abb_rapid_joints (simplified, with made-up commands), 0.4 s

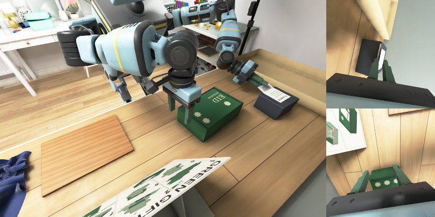R joints 140 23 -100 60 -76 93 -51, 656 -190 154, 2 1 -100, -100 3 -2, 66. L joints 144 34 -135 98 -163 60 23, 732 278 91, 92 22 -31, 33 -5 94, 12. Torso joints 293. Base. Camera 888 -439 503, -57 44 -69, 63 77 -2
T_ROB_R: MoveAbsJ [140.5,22.7,-100.2,60.4,-75.5,92.7,-51.2], v10, fine, tool0;
T_ROB_R: g_MoveTo 65.6;
T_ROB_L: MoveAbsJ [143.7,33.9,-134.9,97.6,-162.9,60.5,22.7], v10, fine, tool0;
T_ROB_L: g_MoveTo 12.0;
Set_torso [293.4];
Set_base [0.0,0.0,0.0];

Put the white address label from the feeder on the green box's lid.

T_ROB_R: MoveAbsJ [140.5,22.7,-100.2,60.5,-75.6,92.7,-51.2], v10, fine, tool0;
T_ROB_L: MoveAbsJ [143.6,34.0,-134.7,97.6,-163.0,60.5,22.6], v10, fine, tool0;
T_ROB_L: g_MoveTo 0.0;
Set_base [0.2,0.1,0.0];
